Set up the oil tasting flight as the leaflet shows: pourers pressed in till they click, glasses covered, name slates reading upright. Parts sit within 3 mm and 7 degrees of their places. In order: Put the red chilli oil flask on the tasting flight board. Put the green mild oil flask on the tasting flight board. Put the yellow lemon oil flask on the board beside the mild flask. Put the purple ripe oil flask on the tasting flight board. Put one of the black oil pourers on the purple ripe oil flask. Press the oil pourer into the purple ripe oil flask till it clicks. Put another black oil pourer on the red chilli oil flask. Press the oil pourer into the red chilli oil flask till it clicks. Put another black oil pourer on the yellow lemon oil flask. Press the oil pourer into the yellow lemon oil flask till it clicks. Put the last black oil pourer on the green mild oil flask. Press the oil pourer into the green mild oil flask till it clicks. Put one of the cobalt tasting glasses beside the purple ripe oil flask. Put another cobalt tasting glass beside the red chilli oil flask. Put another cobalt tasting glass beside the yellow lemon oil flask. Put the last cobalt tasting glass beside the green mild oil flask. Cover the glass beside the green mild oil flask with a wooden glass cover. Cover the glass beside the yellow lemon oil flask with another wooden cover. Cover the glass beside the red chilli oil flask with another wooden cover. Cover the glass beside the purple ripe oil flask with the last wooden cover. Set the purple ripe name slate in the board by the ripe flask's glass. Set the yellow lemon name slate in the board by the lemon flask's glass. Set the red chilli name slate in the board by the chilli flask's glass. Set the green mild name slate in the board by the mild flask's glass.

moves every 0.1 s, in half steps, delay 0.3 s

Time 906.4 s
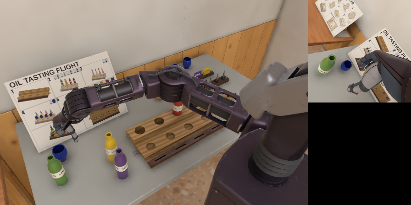C542 R427645369501600500414500551059t513504605i518575606m504575606r490575602l477576591e515598380

hold
hold
hold
hold
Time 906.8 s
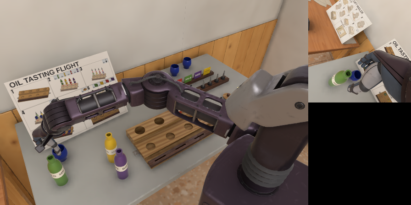C542 R419645359501600500411500546059t513504605i518575606m504575606r490575602l477576591e504598374

hold
hold
R491508489500492500500
R481518479500484500500
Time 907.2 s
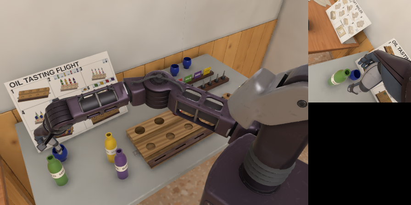C542 R420645359500600500411500546059t513504605i518575606m504575606r490575602l477576591e504598374

R481526479501486502500
R490524488501492502500
R499514496
hold
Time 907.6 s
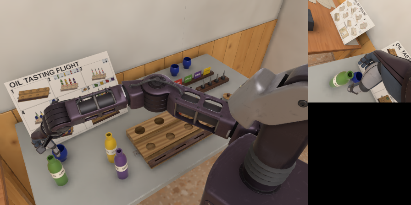C542 R417647357501600500408501540059t513504605i518575606m504575606r490575602l477576591e503600372

hold
hold
R502524499
R502550499
